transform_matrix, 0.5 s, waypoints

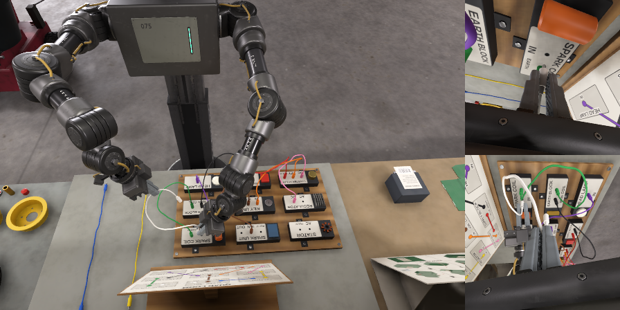R 617 -33 305, -10 36 -93, -96 -27 0, 2. L 655 88 92, 5 -52 -85, 99 10 0, 11. Base. Camera 1059 180 1032, -61 3 -79, 5 100 0
right matrix: 0.254 -0.962 -0.104 0.617 -0.892 -0.274 0.360 -0.033 -0.374 0.001 -0.927 0.305; gripper: 0.002
left matrix: -0.089 0.995 0.052 0.655 0.845 0.103 -0.524 0.088 -0.527 -0.003 -0.850 0.092; gripper: 0.011
base: 0.000 0.000 0.000

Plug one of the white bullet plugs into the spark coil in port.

right matrix: 0.254 -0.962 -0.104 0.617 -0.892 -0.274 0.360 -0.032 -0.374 0.001 -0.927 0.305; gripper: 0.000
left matrix: -0.089 0.995 0.052 0.655 0.845 0.103 -0.525 0.089 -0.527 -0.003 -0.850 0.092; gripper: 0.000
